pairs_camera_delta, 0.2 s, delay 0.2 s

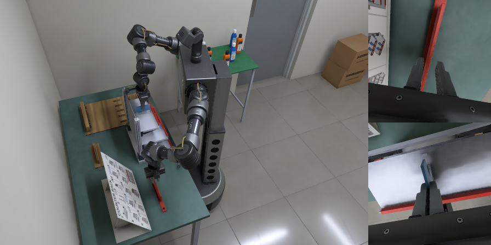R -253 -97 1821, -5 71 70, -37 -67 65, 3. L -167 336 1730, -2 70 72, 92 -26 28, 22. Base. Camera 2428, 3 -70 -72

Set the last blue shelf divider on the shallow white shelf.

R: position x=-3 y=+5 z=+5 rotation rx=+0.3 ry=-0.6 rz=-0.1 grip=-3 | L: position x=+0 y=-1 z=+0 | base forward=+0 left=+0 turn_left=+0.0
